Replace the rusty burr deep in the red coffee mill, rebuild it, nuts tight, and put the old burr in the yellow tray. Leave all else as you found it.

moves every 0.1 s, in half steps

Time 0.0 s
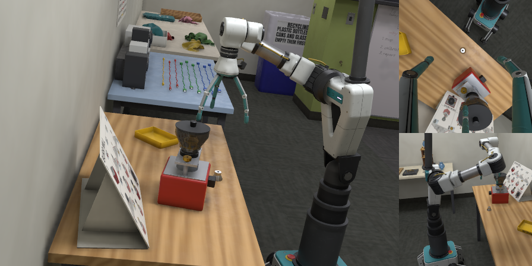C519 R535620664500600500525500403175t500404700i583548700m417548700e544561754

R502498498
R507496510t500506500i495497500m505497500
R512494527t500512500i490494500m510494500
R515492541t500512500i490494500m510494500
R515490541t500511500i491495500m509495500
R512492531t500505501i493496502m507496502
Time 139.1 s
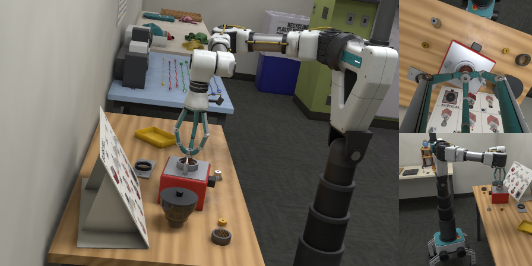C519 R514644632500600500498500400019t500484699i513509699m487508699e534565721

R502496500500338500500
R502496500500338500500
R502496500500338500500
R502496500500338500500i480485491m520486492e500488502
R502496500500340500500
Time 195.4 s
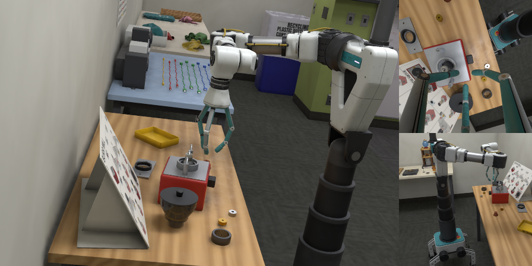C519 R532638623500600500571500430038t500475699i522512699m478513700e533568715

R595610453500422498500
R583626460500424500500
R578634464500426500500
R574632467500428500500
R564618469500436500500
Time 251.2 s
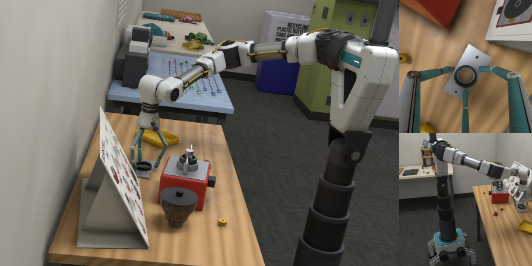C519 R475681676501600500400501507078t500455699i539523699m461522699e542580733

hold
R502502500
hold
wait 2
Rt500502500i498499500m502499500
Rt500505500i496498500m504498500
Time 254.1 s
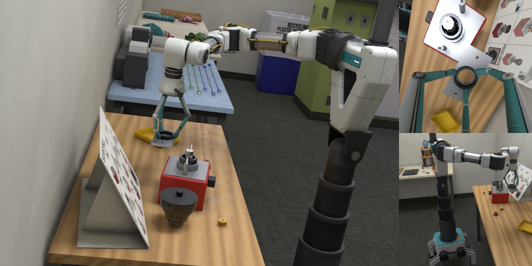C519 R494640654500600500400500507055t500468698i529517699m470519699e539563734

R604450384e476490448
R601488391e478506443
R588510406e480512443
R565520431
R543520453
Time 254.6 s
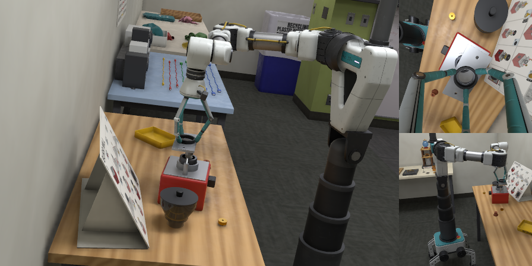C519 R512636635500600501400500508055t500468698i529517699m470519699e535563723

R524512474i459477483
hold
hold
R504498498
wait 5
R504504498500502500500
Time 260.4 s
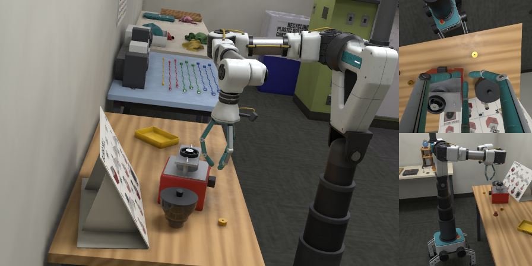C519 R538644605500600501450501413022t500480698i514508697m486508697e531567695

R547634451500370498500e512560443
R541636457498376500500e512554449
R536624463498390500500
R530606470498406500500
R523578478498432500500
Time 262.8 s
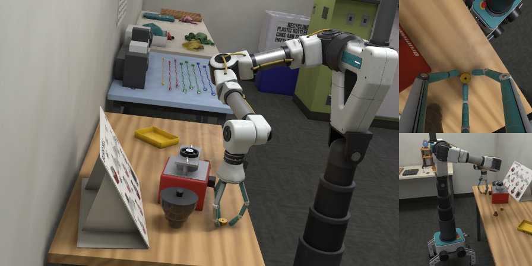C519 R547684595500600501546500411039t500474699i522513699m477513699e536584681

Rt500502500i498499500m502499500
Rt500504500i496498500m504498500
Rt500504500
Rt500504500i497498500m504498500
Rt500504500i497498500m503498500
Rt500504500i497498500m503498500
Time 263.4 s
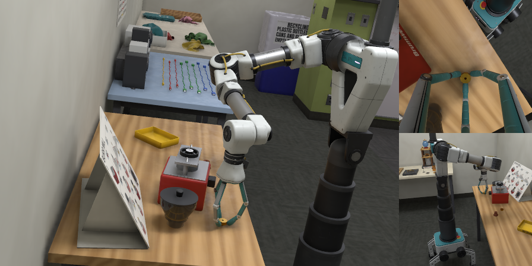C519 R547684595500600501546500411026t500481699i517510699m483510699e536584681

Rt500504500i497498500m503498500
Rt500499500i501500500m503498500
Rt500503499i497498499m503498499
Rt500509497i489494496m510494496
Rt500513496i484492495m513492495
Rm513492495
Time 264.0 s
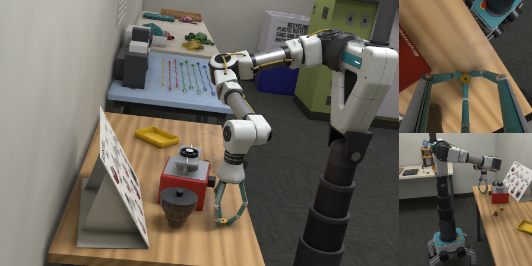C519 R547684595500600501546500411022t500483699i515509699m485509699e536584681

R502494500500498500500t500510497i487492495m514492495
R498476502500492500500
R492452505500478500500
R481418511500448500500
R469390520500416500500e474408530
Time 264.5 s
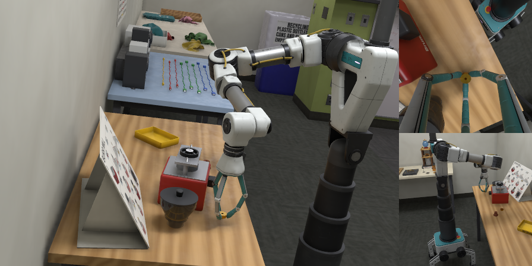C519 R545676596500600500559500419022t500483699i515508699m485509699e534581683

R458368527500388500500e473386540
R454354531500372500500
R452348533500366500500t500512496i484492494m516491494
R450346534502364500500t500513496i482491494m518489493
R446352536502362500500t500515495i480490492m520488492
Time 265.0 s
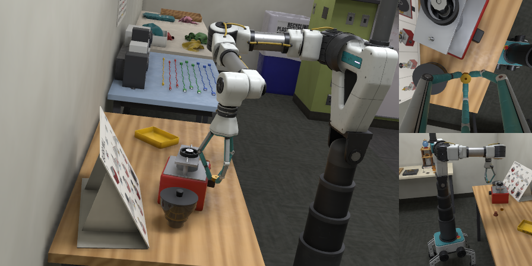C519 R536648602500600500600500492021t500484699i515509699m485509699e530559691

R441364538502362500500
R427406549502362498500e504442554
R412452560502368500500
R410498561502382500500
R422526556500400500500
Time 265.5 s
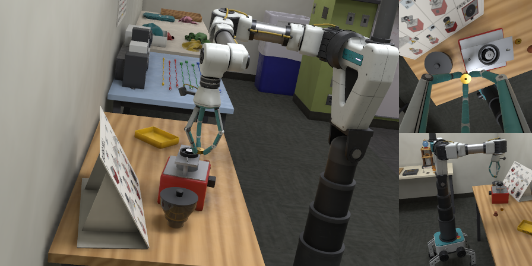C519 R520635612500600500570500571021t500484698i515509699m485509699e530548701

R443532540500426500500
R460526527500450500500
R481516513500472502500
Rt500509498i487493496m514492495
hold
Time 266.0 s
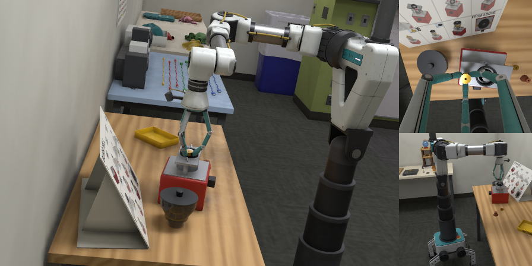C519 R513640617500600500547500588022t500484699i515509699m485509699e531551706

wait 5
R502496498
hold
hold
R502506500
R502514500
R502522500
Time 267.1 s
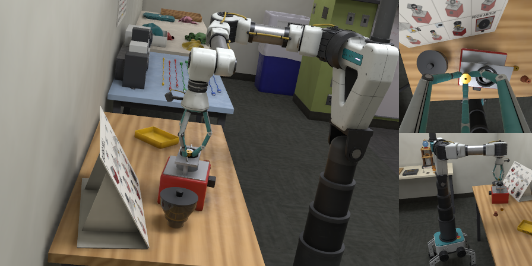C519 R513640617500600500547500588022t500483699i515509699m485509699e531552706

R502522500
hold
R504508498
hold
hold
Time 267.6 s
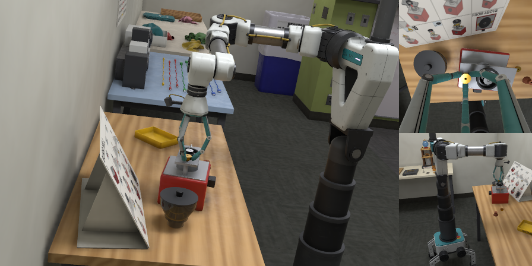C519 R513644617500600500547500588022t500483699i515509699m485509699e531554705

Ri486494495m515492494
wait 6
R502500500500548500500
R502500500500598500500
R502500500500642500500e500508500
R502498498500658500500
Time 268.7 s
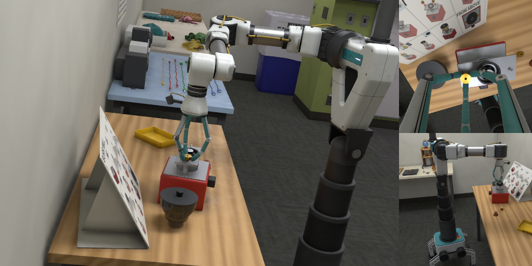C519 R513644617500600500577500564022t500484699i515509699m485509699e531555706

R502498498500664500500t500511496i484493494m516490493
R504498498500666500500t500513496i481492493m518488493
R504498498500668500500t500514495i479491492m519487492e500508500
R504500498500668500500
R504498498500668500500i479491492
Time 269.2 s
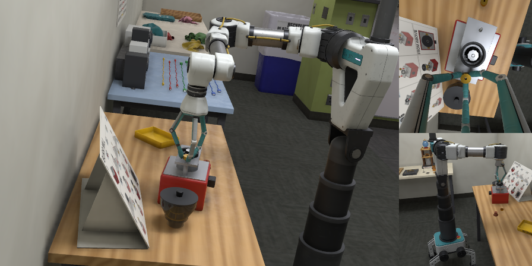C519 R513644617500600500591500459021t500484699i515508699m486509699e531556706

R504498498500668500500
R502498498500666500500e500508500
R502498496500666500500
R502498496500666500500
R502498496500668500500
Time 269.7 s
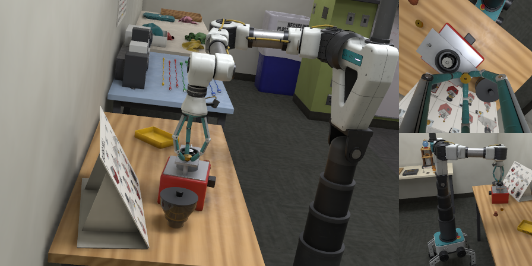C519 R513644617500600500503500400021t500483699i515508699m485508699e531558706

R502498498500668500500e502516504
R502498498500668502500
R502498498500668502500e502512504
R500500498500668502500
R500500498500668500500e502514504
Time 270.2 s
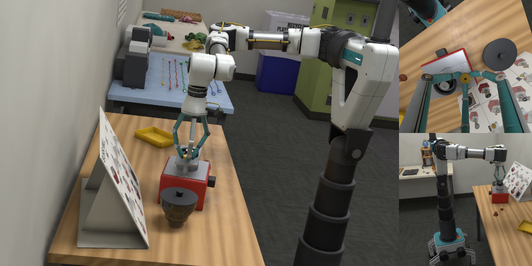C519 R513644617500600500411500454021t500483699i515508699m485508699e531561706

R500500498500666500500
R500498498500666500500i479493493e502514504
R502498498500666500500
R502498500500668500500e502514504
R502500500500660500500
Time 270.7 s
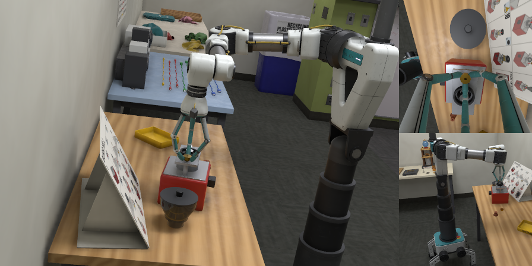C519 R513644617500600500420500560021t500484699i514509699m484508699e532564706

R502500500500618502500
hold
R502498500500528500500i481491493
R502498500500510500500
Rt500511497i484493494m518490493
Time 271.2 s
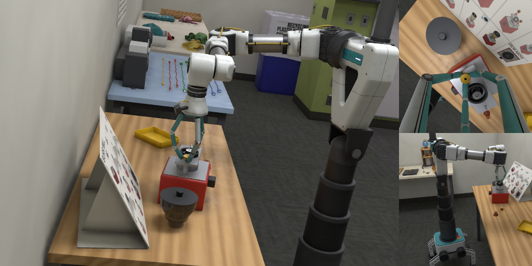C519 R513644617500600500460500592021t500483699i514508699m485508699e532566707

Rt500509498i487495496m515492495
hold
Rt500507498i490496497m511494496
R502500498502498500500t500503499i496499499m504498499
R502500498502496500500t500500499i501500500m499500500
R502500498500494500500t500499500i501501500m499501500
R502498500500486500500t500498500i501501500m499501500
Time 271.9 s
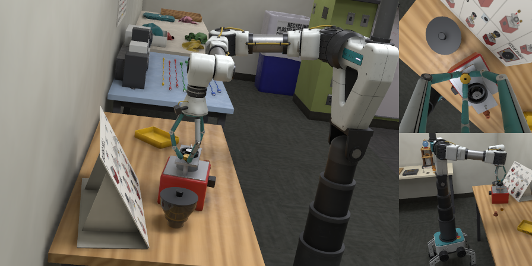C519 R513644617500600500459500591025t500482699i516509699m483509699e532566706

R502492500500446500500t500498500i502501500m499501500
R504486500500400500500t500497500i503502500m498502500e498482504
R504484498500362500500t500497500m498501500e496474498
R504486498500344500500e496474498
R502492498500338500500i501501500m499501500e498482500
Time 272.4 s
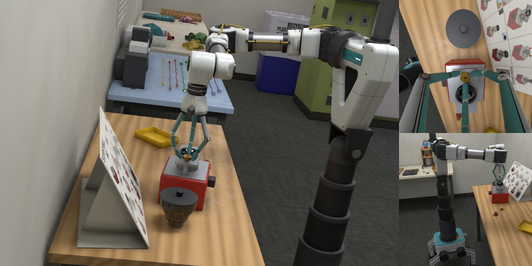C519 R513642617500600500414500550032t500477699i519511699m481511699e531562706

R502496498500336500500t500499500m499501500e498484498
R502496498500334500500i501500500
R504498500500334500500i501500500
R504498498500334500500
R502498498500336500500e500490502
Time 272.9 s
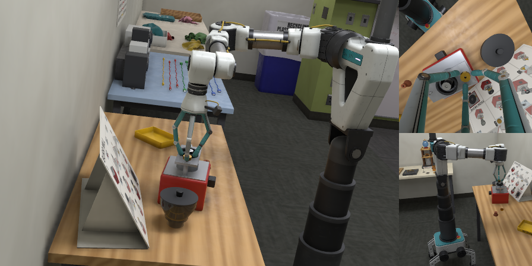C519 R513642617500600500417500445035t500476699i520512699m480511699e531560707

R502498498500336500500
R502496498500336500500
R502498500502334500500e498486496
R502498500502334500500
R502498500502334500500
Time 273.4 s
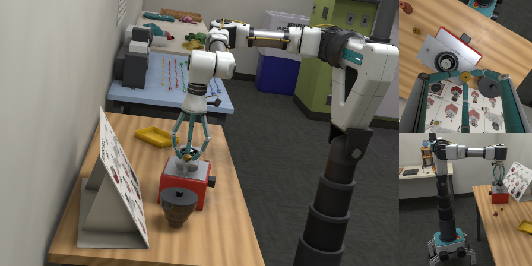C519 R513642617500600500512500401035t500476699i520512699m480511699e531558706

R504496498500334500500
R504496498500334500500e500492502
R504498498500334500500
R502498498500336500500
R502500498500336500500e500492502
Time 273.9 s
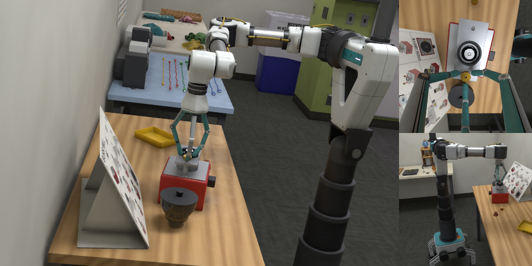C519 R513642617500600500594500467035t500476699i520512699m480511699e531556706

R502500500500336500500
R502502500500334500500
R502506500500334500500e500496500
R502508498500342500500
R502508498500384500500
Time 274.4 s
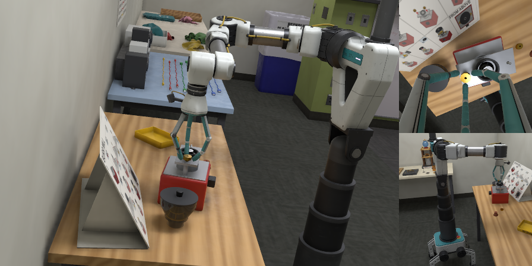C519 R513643617500600500572500569035t500476699i520512699m480511699e531555706

R504504498500432500500
hold
R502498500
hold
hold
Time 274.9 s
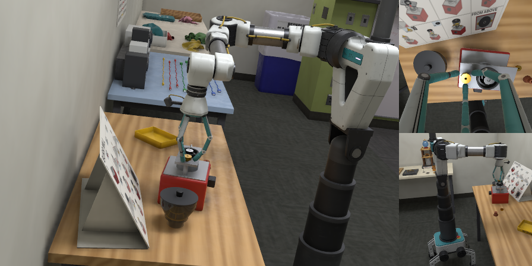C519 R513644617500600500548500588035t500476699i520512699m480511699e531555705

Rt500502500i498499500m502499500
Rt500504500i496498500m504498500
Rm504498500
Rt500504500i496498500m504498500
Rt500504500i496498500m504498500
Rt500504500i501500500m500501500
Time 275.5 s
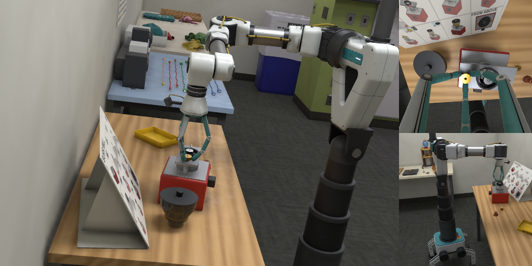C519 R513644617500600500548500587025t500482699i517510700m483510700e531555706

Rt500499500i499499499m502499499
Rt500505498i491495497m510494497
Rt500512496i483490494m518489494
Rt500516495i479488492m522487492
R502498498500508502500t500515495m521488491
R502498498500550502500
R504498498500598502500i479490492e500500504
R502498498500638500500i479491492m520487491
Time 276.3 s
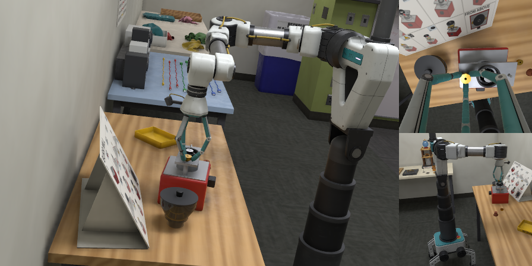C519 R513644617500600500565500576021t500484698i515507699m485509699e531556706

R502498498500656500500
R502498498500664500500
R502498498500666500500e500506500
R504496498500668500500
R502496498500668500500
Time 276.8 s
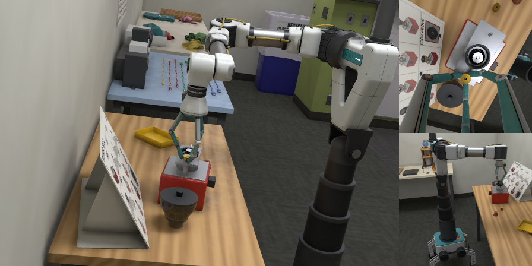C519 R513644617500600500598500479021t500484698i516508699m485509699e531557706

R502496498500668500500i478492492m520486492
R502496498500666502500e502514504
R502496496500666502500
R502498496502666502500e500506498
R502498496500668500500
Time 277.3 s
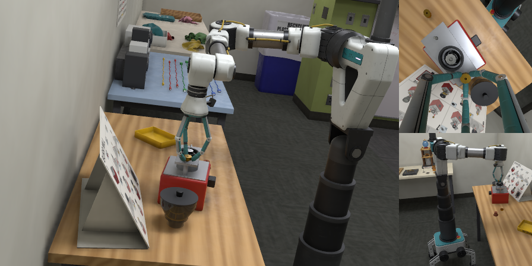C519 R513644617500600500524500403021t500484698i515508699m485509699e531559706

R500496498500668500500
R500496498500668500500
R500496498500668500500e502512504
R500496498500668502500
R500496498500666502500
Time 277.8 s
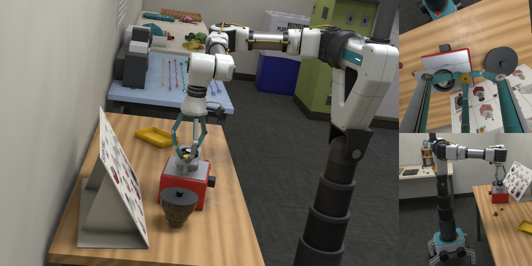C519 R513644617500600500422500437021t500483698i515508699m485509699e531561706

R500496498500666502500e502514504
R500496500500666500500
R502496500500668500500
R502496500500668500500e502514504
R502496500500668500500
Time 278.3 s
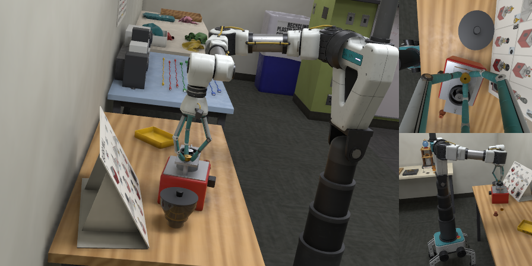C519 R513644617500600500409500542021t500483698i515508699m485508699e532565707

R502496500500660502500
R502496500500618502500
hold
R502496498500528500500
hold
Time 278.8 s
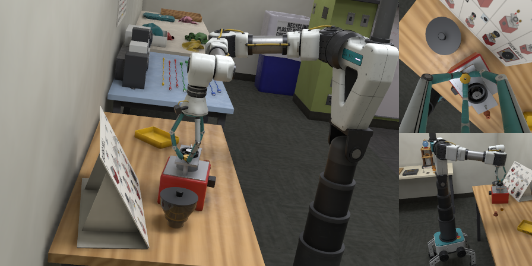C519 R513644617500600500461500592021t500483698i515508699m485508699e532567707

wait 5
R502494500
hold
hold
Rt500507498i489496497m511494496
R504494500500496500500t500501500i500500501m500501500
Rt500499500i501500500m499501500
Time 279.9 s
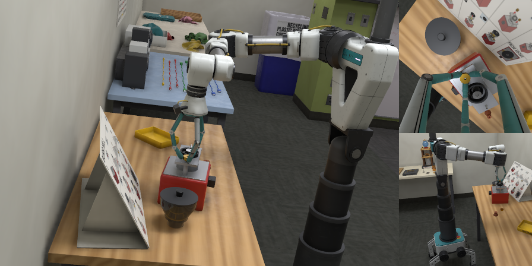C519 R513644617500600500461500592023t500483699i515509699m484509700e532567707

R502494498500486500500t500499500i501501500m499501500
R502492500500446500500t500498500i501501499m499501500e498486500
R502488500500400500500t500498500i502501500m498501500e496478498
R504488500500362500500t500497500i503501500m497501500e496474498
R504490500500344500500t500498499i502501500
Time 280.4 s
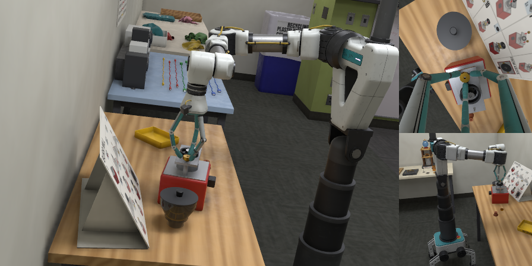C519 R513642617500600500427500569030t500479699i518510699m481510700e532564707

R504492500500336500500i502501500m498501500
R504496498500334500500t500499500
R504498498500334500500t500499501i501501500m500501500e498486498
R502498498500334500500t500499501i501501500
R502498498500334500500
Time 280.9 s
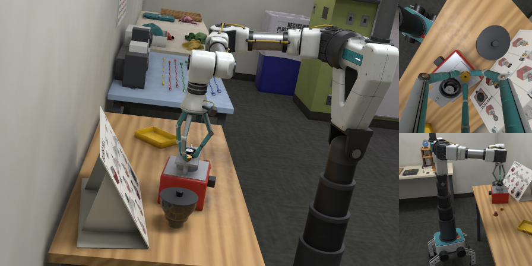C519 R513642617500600500406500466034t500477699i520511699m479512700e531561707

R502498498500334500500
R502498500500334500500e498484498
R502498500500336500500
R502498500500336500500
R504496498500334500500t500499500
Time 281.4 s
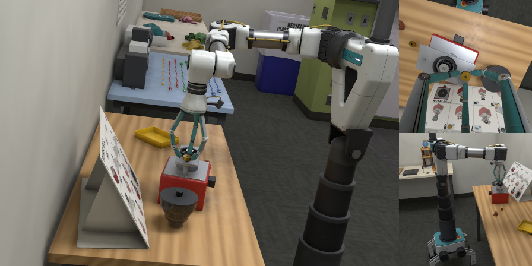C519 R513642617500600500489500401035t500477699i520512699m479512700e531559707

R504498498500334500500e500492500
R504498498500334500500
R502498498500334500500
R502498500500334500500e500490500
R502498500500334500500
